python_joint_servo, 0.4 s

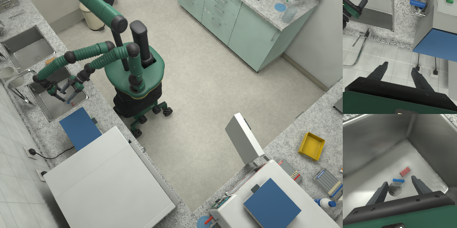R joints 2 68 -15 47 31 85 6, 593 -195 87, -23 33 -91, 43 88 21, 76. L joints -10 -13 12 123 -67 20 78, 545 89 454, 90 0 -44, 0 100 0, 77. Torso joints 554. Base. Camera 413 1095 1766, -25 -32 -92, -79 62 0
right.servo_j([0.037, 1.179, -0.264, 0.823, 0.536, 1.488, 0.099])
right.gripper.move(0.076)
left.servo_j([-0.166, -0.226, 0.211, 2.142, -1.163, 0.344, 1.355])
left.gripper.move(0.077)
torso.move(0.554)
base.move(0.000, 0.000, 0.000)

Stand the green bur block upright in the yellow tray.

right.servo_j([-0.019, 1.240, -0.341, 0.737, 0.532, 1.520, 0.483])
